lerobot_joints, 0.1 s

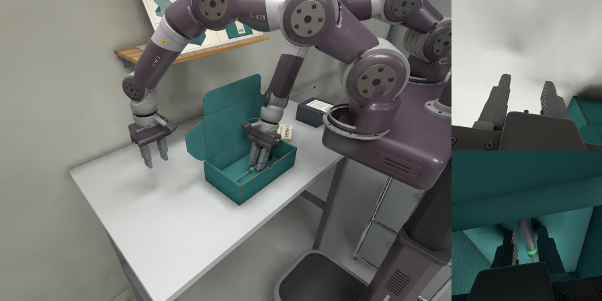R joints -46 56 24 84 86 15 52, 334 179 920, -2 34 -94, -100 -1 2, 27. L joints 33 54 17 68 -1 43 -32, 473 464 1013, -2 0 -100, 1 -100 0, 40. Torso joints 879. Base. Camera -114 715 1466, 61 -54 -58, -67 -74 -2
{"right_j1.pos": -46.3, "right_j2.pos": 56.3, "right_j3.pos": 24.0, "right_j4.pos": 84.3, "right_j5.pos": 86.0, "right_j6.pos": 14.6, "right_j7.pos": 51.6, "right_grip.pos": 29, "left_j1.pos": 33.4, "left_j2.pos": 53.7, "left_j3.pos": 16.8, "left_j4.pos": 67.5, "left_j5.pos": -0.7, "left_j6.pos": 42.6, "left_j7.pos": -32.1, "left_grip.pos": 43, "t1.pos": 878.9, "forward.pos": 0.0, "left.pos": 0.0, "turn_left.pos": 0.0}

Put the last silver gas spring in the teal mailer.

{"right_j1.pos": -46.4, "right_j2.pos": 53.1, "right_j3.pos": 22.5, "right_j4.pos": 88.6, "right_j5.pos": 83.9, "right_j6.pos": 14.6, "right_j7.pos": 53.9, "right_grip.pos": 29, "left_j1.pos": 33.4, "left_j2.pos": 53.6, "left_j3.pos": 16.9, "left_j4.pos": 67.6, "left_j5.pos": -0.7, "left_j6.pos": 42.5, "left_j7.pos": -32.1, "left_grip.pos": 43, "t1.pos": 879.1, "forward.pos": -0.2, "left.pos": 0.2, "turn_left.pos": 0.0}
